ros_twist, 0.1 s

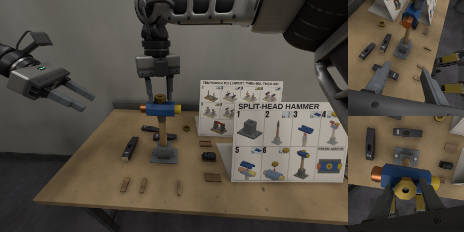R 461 -46 298, -1 0 -100, 13 -99 0, 48. L 473 171 302, -5 -71 -70, -100 6 0, 55. Base. Head -12 35. Camera 126 -18 461, 80 -17 -57, -21 -98 0

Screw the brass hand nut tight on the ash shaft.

right_twist: {linear: {x: 0.000, y: 0.000, z: 0.000}, angular: {x: 0.00, y: 0.00, z: 2.07}}
right_gripper: {position: 0.048}
left_twist: {linear: {x: 0.000, y: 0.000, z: 0.000}, angular: {x: 0.00, y: 0.00, z: 0.00}}
left_gripper: {position: 0.055}
cmd_vel: {linear: {x: 0.000, y: 0.000}, angular: {z: 0.00}}
head: {pan: 0.00, tilt: 0.00}
